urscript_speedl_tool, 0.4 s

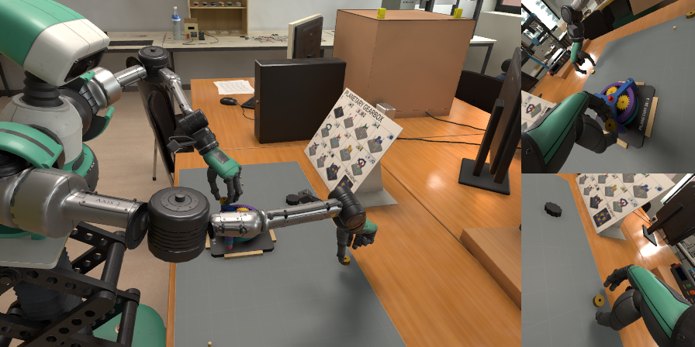R 222 595 684, 0 100 0, 57 0 82, 48, tips 15 16 124, 24 78 126, 6 78 125, -10 40 66, -22 39 60. L -93 549 839, -1 100 0, -85 0 53, 22, tips 16 -28 123, 24 -65 125, 6 -65 125, -10 -42 58, -21 -40 53. Base. Camera 1377, 1 49 87, 100 -2 0

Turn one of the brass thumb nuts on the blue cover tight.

speedl(in_tool([0.000, 0.000, 0.000, 0.00, 0.00, 0.00]), a=5) # right
rq_move(130) # right
set_thumb([0.000, 0.000, 0.000]) # right
set_index([0.000, 0.000, 0.000]) # right
set_middle([0.000, 0.000, 0.000]) # right
set_ring([0.000, 0.000, 0.000]) # right
set_little([0.000, 0.000, 0.000]) # right
speedl(in_tool([-0.001, 0.002, 0.001, 0.02, 0.00, -1.97]), a=5) # left
rq_move(249) # left
set_thumb([0.004, -0.038, -0.010]) # left
set_index([-0.004, 0.019, -0.003]) # left
set_middle([0.000, 0.018, -0.005]) # left
set_ring([0.000, -0.001, -0.014]) # left
set_little([0.001, -0.004, -0.011]) # left
set_base([0.000, 0.000, 0.000])
